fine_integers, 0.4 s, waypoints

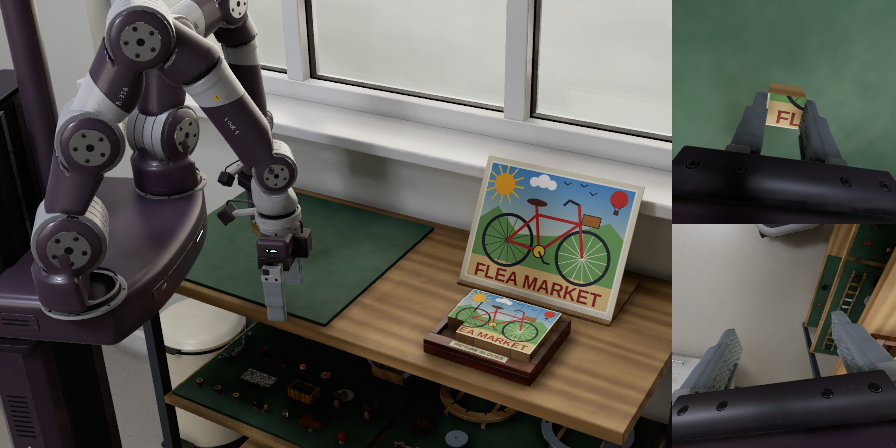R 342 -74 251, 0 0 -100, 0 100 0, 94. L 148 430 103, -1 0 -100, -75 66 1, 35. Base. Camera 739 -1333 1085, -21 85 -48, 98 21 -6
34157,-7412,25118,2,-31407,44,9400,14760,43042,10278,12940,-28512,-121,3503,0,0,0

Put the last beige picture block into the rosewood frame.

34176,-7401,25115,1,-31407,36,9400,25239,36592,10205,2228,-31294,47,2716,-3,3,3
